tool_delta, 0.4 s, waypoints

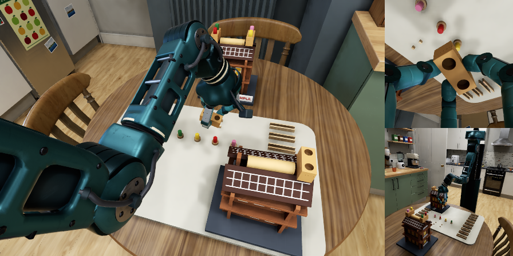R 31 414 428, -9 97 24, -99 -7 -8, 24, tips 0 -18 150, 23 13 153, -14 8 150. Base. Camera 588, -4 74 68, 100 5 0

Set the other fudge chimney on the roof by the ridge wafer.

R498502465493457552485t500508497i478488489m513492492 B500500500
